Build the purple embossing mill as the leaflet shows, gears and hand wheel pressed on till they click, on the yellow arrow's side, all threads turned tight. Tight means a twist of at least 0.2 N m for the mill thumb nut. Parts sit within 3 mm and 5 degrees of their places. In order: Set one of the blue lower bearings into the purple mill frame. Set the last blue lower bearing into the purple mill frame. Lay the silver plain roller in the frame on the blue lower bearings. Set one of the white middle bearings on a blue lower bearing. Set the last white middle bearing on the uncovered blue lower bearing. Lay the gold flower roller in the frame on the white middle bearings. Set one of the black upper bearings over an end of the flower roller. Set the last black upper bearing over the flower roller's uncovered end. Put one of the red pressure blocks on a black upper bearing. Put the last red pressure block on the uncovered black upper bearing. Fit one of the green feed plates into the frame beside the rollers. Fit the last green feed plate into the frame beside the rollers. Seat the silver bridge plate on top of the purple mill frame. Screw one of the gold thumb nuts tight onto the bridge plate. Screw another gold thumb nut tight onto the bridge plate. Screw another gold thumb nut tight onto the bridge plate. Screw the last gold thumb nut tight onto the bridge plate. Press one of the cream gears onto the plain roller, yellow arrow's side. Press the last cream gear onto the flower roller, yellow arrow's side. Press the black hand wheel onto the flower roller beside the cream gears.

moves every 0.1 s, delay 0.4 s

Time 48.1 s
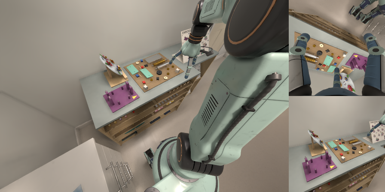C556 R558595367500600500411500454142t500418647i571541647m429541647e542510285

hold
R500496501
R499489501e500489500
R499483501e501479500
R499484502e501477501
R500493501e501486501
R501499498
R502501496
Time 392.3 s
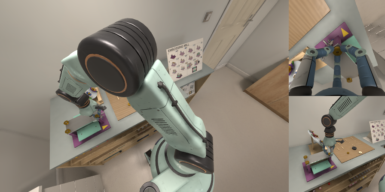C556 R424643310500600499433500426019t500483646i516509647m486510646e489527287

R500500499500553500500
R499500499500554501500t501510495i478492488m518492490
R499500499500553501500
R499500499500554500500
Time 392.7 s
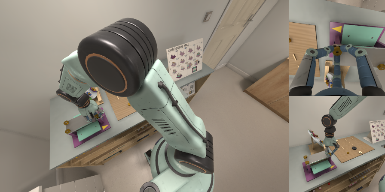C556 R424643310500600499400500498019t500483646i516509647m486510646e489527287

R499500499500553500500
R499500499500553500500
R498500500500554501500
R498500500500553501500
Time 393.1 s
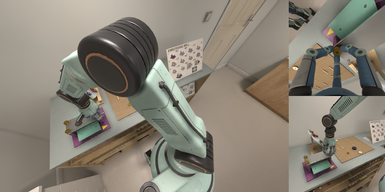C556 R424643310499600500430499572019t500483646i516509646m485509647e489527286

R499500500500553501500
R498500500500553500500
R498500500500554500500
R499500501500554501500
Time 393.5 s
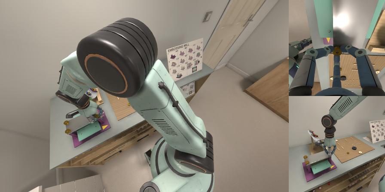C556 R424643310500600501494499600019t500483646i515510646m485509647e489527286

R499500501500553501500
R499500501500553500500
R499500501500550500500t501509496m520494490
R499500501500531500500
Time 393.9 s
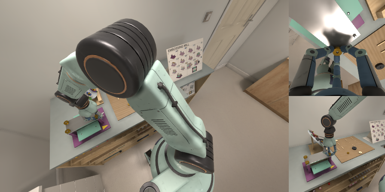C556 R424643310500600501576499565019t500483645i515510646m485509647e489527286

R499500500500510500500
hold
hold
Rt500505498i489495495m510497496
